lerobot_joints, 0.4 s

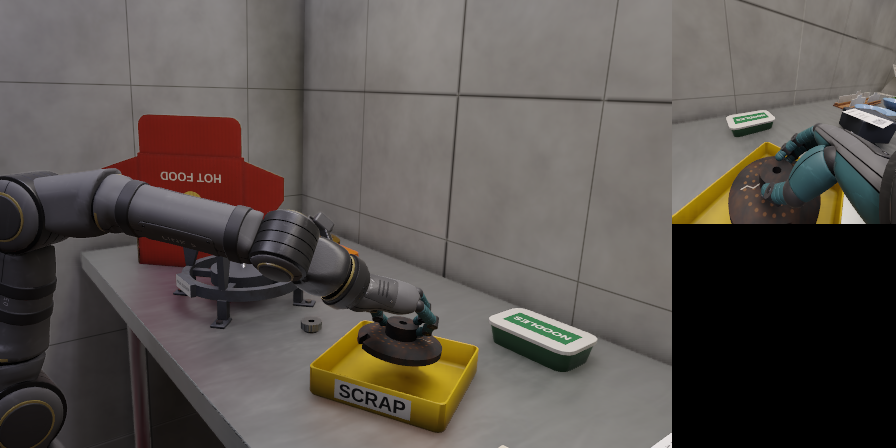R joints 22 4 -56 97 49 41 -7, 288 -444 93, 66 3 -75, 11 -99 5, 33, tips 13 15 105, 18 59 105, 3 63 106. Torso joints 276. Base. Camera -363 -610 386, 90 37 -24, 38 -92 3
{"j1.pos": 22.3, "j2.pos": 3.7, "j3.pos": -56.3, "j4.pos": 97.2, "j5.pos": 49.2, "j6.pos": 41.0, "j7.pos": -6.8, "grip.pos": 41, "thumb_x.pos": 12.9, "thumb_y.pos": 15.2, "thumb_z.pos": 104.5, "index_x.pos": 18.1, "index_y.pos": 58.5, "index_z.pos": 105.0, "middle_x.pos": 3.3, "middle_y.pos": 62.6, "middle_z.pos": 106.0, "t1.pos": 275.8, "forward.pos": 0.0, "left.pos": 0.0, "turn_left.pos": 0.0}

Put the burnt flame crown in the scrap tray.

{"j1.pos": 22.0, "j2.pos": 3.1, "j3.pos": -56.1, "j4.pos": 98.2, "j5.pos": 48.9, "j6.pos": 40.0, "j7.pos": -7.0, "grip.pos": 22, "thumb_x.pos": 16.5, "thumb_y.pos": 36.2, "thumb_z.pos": 99.5, "index_x.pos": 17.5, "index_y.pos": 49.1, "index_z.pos": 102.6, "middle_x.pos": 4.2, "middle_y.pos": 52.4, "middle_z.pos": 103.0, "t1.pos": 276.1, "forward.pos": 0.0, "left.pos": 0.0, "turn_left.pos": 0.0}
